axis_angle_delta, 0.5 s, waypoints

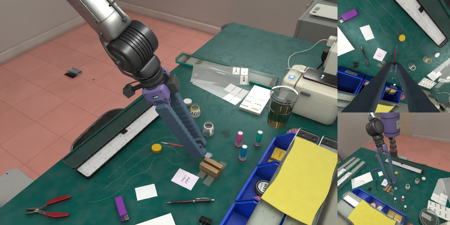R 495 -878 72, 33 -23 -92, 86 47 19, 5. Camera -65 -1194 767, 60 46 -65, 58 -81 -3

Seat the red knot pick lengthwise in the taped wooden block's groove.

position: -0.4 -6.4 0.0; rotation: -0.32 0.42 -0.85 20.6; gripper: 0.0
